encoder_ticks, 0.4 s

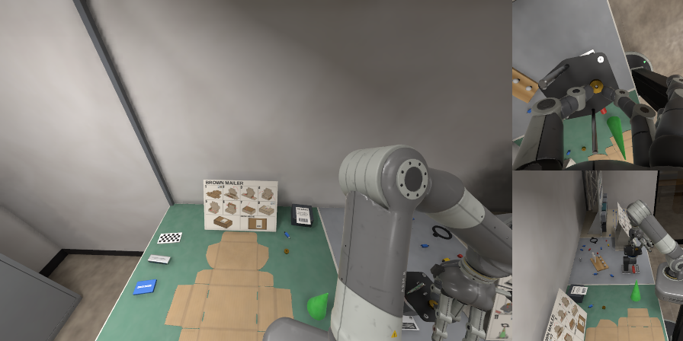R joints -19 37 -77 122 20 63 96, 345 -319 249, -8 -7 -99, -97 22 7, 13, tips 0 -19 175, 30 114 166, 0 17 177, -30 119 162. Torso joints 841. Base. Camera 23 182 903, 75 22 -62, 28 -96 0
1832,2466,1167,3441,2279,2768,3144,13,0,-19,175,30,114,166,0,17,177,-30,119,162,841,0,0,2048

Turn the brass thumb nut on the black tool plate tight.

1992,2353,1359,3399,2129,2769,2681,16,0,-21,175,30,125,157,0,19,178,-30,125,157,841,0,0,2048
